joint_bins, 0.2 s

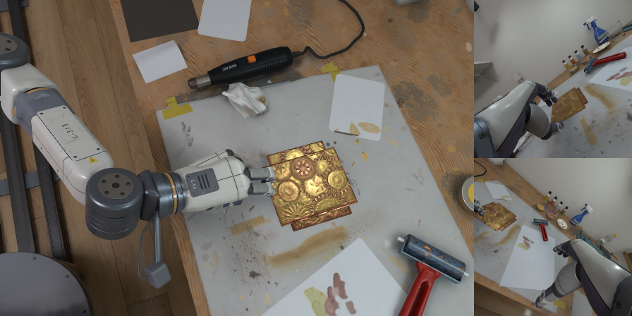R joints 68 44 -44 108 53 -98 44, 586 -227 218, 0 0 -100, 100 0 0, 96, tips 15 -12 123, 21 106 124, 4 106 125, -13 107 122, -28 104 102. L joints 52 24 -66 102 -7 -73 70, 656 47 76, 53 0 -85, -85 0 -53, 41, tips 15 -19 124, 24 -75 125, 6 -75 125, -10 -40 66, -21 -39 60. Torso joints 585. Camera 547 -96 694, 16 31 -94, 95 -31 6

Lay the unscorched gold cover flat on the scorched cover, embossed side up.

128 128 128 128 128 128 128 255 128 128 128 128 128 128 128 128 128 128 128 128 128 128 128 130 130 131 147 133 111 123 120 128 130 128 128 127 128 128 127 128 128 128 128 128 128 128 129
